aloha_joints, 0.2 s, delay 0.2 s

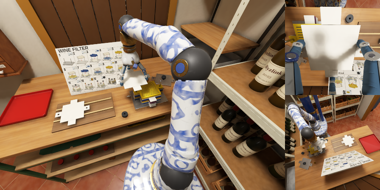R joints 28 26 50 76 -19 88 -42, 523 47 185, -4 1 -100, 46 89 -1, 142, tips 0 -83 145, 68 36 148, -68 39 146. Torso joints 420. Base. Camera 16 129 594, 65 -18 -74, -27 -96 0
[0.494, 0.459, 0.880, 1.332, -0.331, 1.539, -0.734, 1.00, 0.000, -0.083, 0.145, 0.068, 0.036, 0.148, -0.068, 0.039, 0.146, 0.420, 0.000, 0.000, 0.000]

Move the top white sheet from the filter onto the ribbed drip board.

[0.206, 0.559, 0.858, 1.193, -0.395, 1.593, -0.513, 0.90, 0.000, -0.077, 0.148, 0.056, 0.033, 0.150, -0.052, 0.030, 0.150, 0.420, 0.000, 0.000, 0.000]
